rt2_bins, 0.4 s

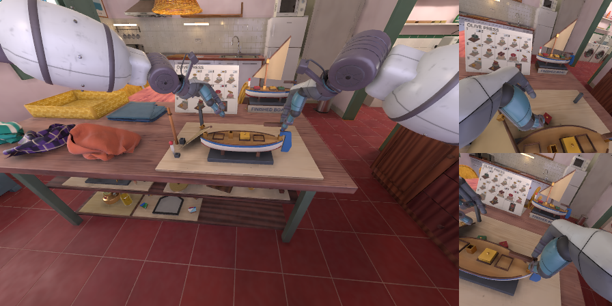R 781 -155 173, 10 27 -96, 99 -6 9, 4, tips 21 38 153, 24 69 155, 9 56 79. L 863 82 178, 6 -67 -74, -100 -9 0, 31, tips 22 -22 153, 22 -93 154, 8 -54 93. Base. Camera 267 6 412, 79 6 -61, 7 -100 0

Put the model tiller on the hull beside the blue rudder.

0 128 128 125 130 128 128 255 128 128 128 128 128 128 128 128 128 128 128 128 128 128 128 189 128 128 128 128 128 128 128 128 128 128 128 128
